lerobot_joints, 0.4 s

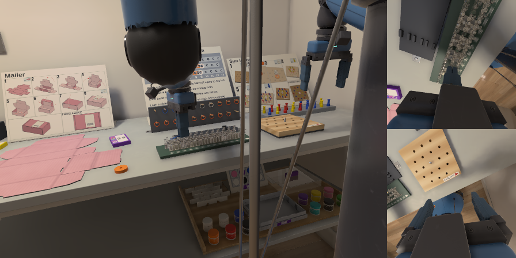R joints -5 -2 119 -1 -109 5, 435 -186 163, 14 0 -99, 0 -100 0, 94. L joints 3 -6 103 0 -98 -65, 400 233 57, -1 0 -100, -88 -48 1, 1. Torso joints 755. Base. Camera -223 172 250, 96 4 -28, 2 -100 -8
{"right_j1.pos": -5.2, "right_j2.pos": -2.1, "right_j3.pos": 118.7, "right_j4.pos": -0.9, "right_j5.pos": -108.6, "right_j6.pos": 4.6, "right_grip.pos": 100, "left_j1.pos": 3.0, "left_j2.pos": -5.5, "left_j3.pos": 103.2, "left_j4.pos": -0.1, "left_j5.pos": -98.0, "left_j6.pos": -64.6, "left_grip.pos": 1, "t1.pos": 755.2, "forward.pos": 0.0, "left.pos": 0.0, "turn_left.pos": 0.0}

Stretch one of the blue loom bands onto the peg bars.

{"right_j1.pos": -5.1, "right_j2.pos": -2.1, "right_j3.pos": 118.7, "right_j4.pos": -0.9, "right_j5.pos": -108.5, "right_j6.pos": 4.6, "right_grip.pos": 100, "left_j1.pos": 3.1, "left_j2.pos": -6.8, "left_j3.pos": 104.3, "left_j4.pos": 0.4, "left_j5.pos": -98.0, "left_j6.pos": -96.0, "left_grip.pos": 5, "t1.pos": 755.1, "forward.pos": 0.0, "left.pos": -0.1, "turn_left.pos": 0.0}
